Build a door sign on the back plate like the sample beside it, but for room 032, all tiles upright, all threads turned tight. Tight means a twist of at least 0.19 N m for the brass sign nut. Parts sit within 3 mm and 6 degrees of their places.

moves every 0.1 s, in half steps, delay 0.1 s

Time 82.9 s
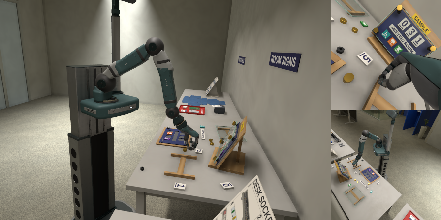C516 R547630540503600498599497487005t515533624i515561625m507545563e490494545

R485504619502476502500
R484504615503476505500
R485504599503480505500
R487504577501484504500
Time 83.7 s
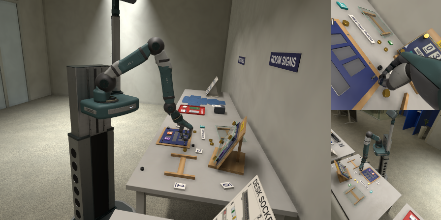C516 R543631568500600500600500507005t515533624i515561625m507545563e490494560

R499500504
R497502514500498500500
R495506524500494498500
R494508521
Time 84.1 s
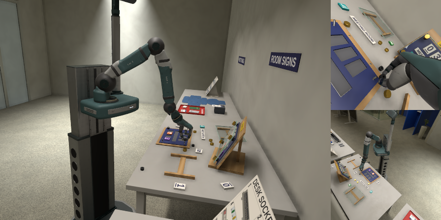C516 R542632570500600500600500509005t515533624i515561625m507545563e491494561

R496510511
R499510504
R500510502
hold
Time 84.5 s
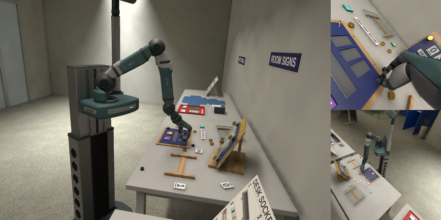C516 R542634572500600501599500510005t515533624i515561625m507545563e492496562

R500502500
hold
hold
R500508500
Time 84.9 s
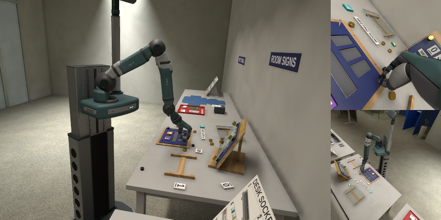C516 R542634572500600501599500510005t515533624i515561625m507545563e492496562

R500518500
R500524500
R500522500
hold
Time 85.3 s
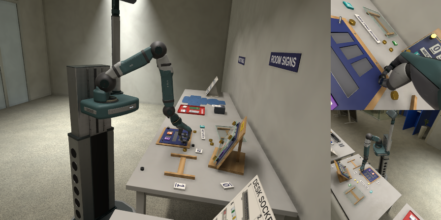C516 R542638572500600501599500510005t515533624i515561625m507545563e494500563

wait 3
Rt501507498i501493498
Rt500502499i500498499
Rt500499500i500501500
Rt500497500i500503500
Rt500495500i500505500
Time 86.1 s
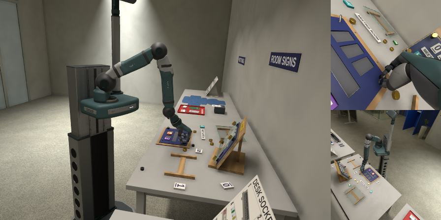C516 R542638572500600501599500510007t515531624i515563625m507545563e494500563

Rt500494500i500506500m500499505
Ri500504500m500499504
Rm500500506
Rm499500506
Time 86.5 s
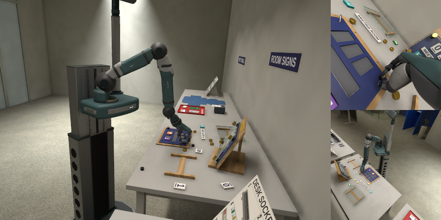C516 R542638572500600501599500510015t515526624i515568625m507544567e494500563

Rm499500506
R500498500m500499504
R500486500m500500502
R500474500m500500502
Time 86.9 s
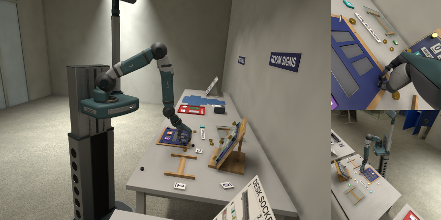C516 R542638572500600501599500510015t515525624i516568625m506543573e494499563

R498468500
R498470500
R500480500
hold
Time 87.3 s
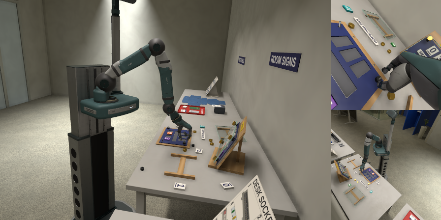C516 R542632572500600501599500510015t515525624i516568625m506543574e491494562

hold
hold
R503498482505512497500t500487500i499513500
R508498459513526494500t500482500i499517500
R512496429520542490500i500515500
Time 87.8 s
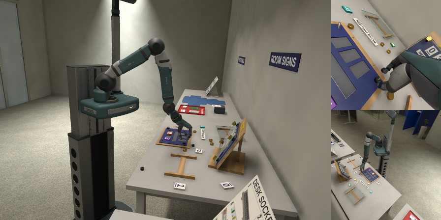C516 R542632570502600503600498505025t515519624i515575626m506543574e491494560

R516494407525552486500
R519492392525556486500
R518490383523554488500
R517488379518550489500
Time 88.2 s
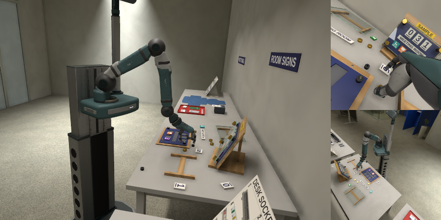C516 R546630552514598517595492469042t515508624i515586625m506543574e492496548

R515488379516546491500
R517488379514542492500
R519488381513540494500
R525490383511536494500
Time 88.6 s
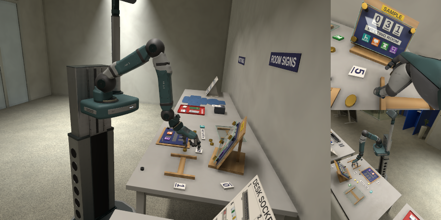C516 R550628529526594522580493440042t515507624i515586625m506543574e490496536

R530494384512534492500
R538498387512532492500
R545502391512530492500
R553504394512528492500
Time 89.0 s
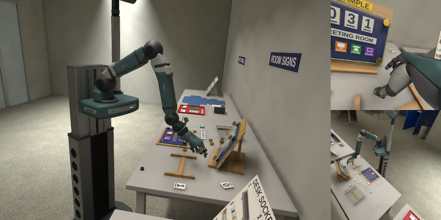C516 R558627506536590523563495422042t515507624i515586625m506543574e489501526

R558508397510526492500
R562510402510522492500
R565510405510520492500
R569512407510518492500
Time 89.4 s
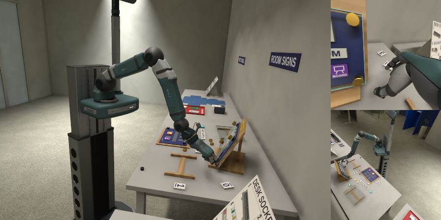C516 R571628486545586524548499412042t515507624i515586625m506543574e491510518

R572514410508518491500
R575518415506514491500
R579520419506512491500
R587522429503508493500
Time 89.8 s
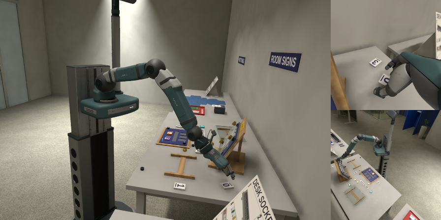C516 R586631469552582523537502407042t515507624i515586625m506543574e494527512

R590524444502504492500
R584524467498500491500
R566522486497498493500
R539512497497498495500
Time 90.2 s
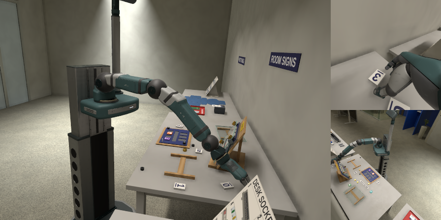C516 R604636459556580522535502406042t515507624i515586625m506543574e496553512

hold
hold
hold
R498506500503508484500t500499501i500501500
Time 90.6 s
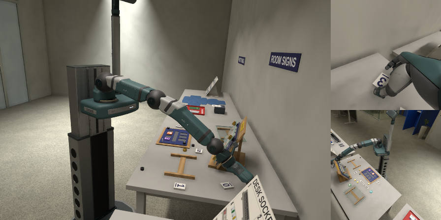C516 R607637459557579522536500407042t515507624i515586625m506543574e496557512

R496514501508516471500
R494528501510516471500
R496536501506510479500
R498528500
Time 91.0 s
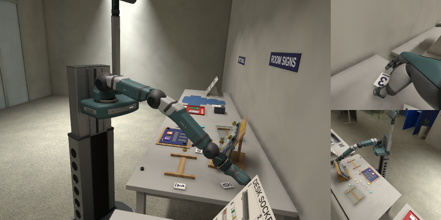C516 R607640459571568520527500404044t515506625i515587625m506543574e496560513

R500510500501502496500
Rt499501499
hold
hold
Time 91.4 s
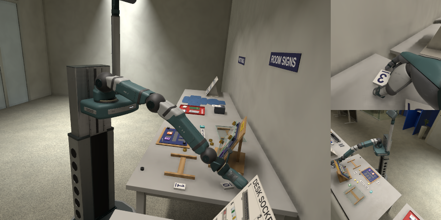C516 R607642459573565519526500403043t516506624i515587625m506543574e495561513

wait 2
R500502498
hold
Rt498501500
hold
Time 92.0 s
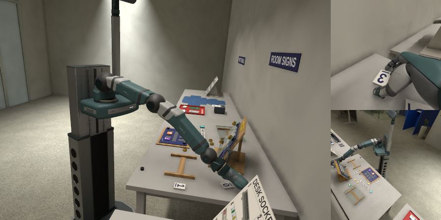C516 R607642459573565519526500403044t516506624i515587625m506543574e495562513

R498500498
Rt499506501i500495500
hold
Rt499505500i500495500
Ri500495500
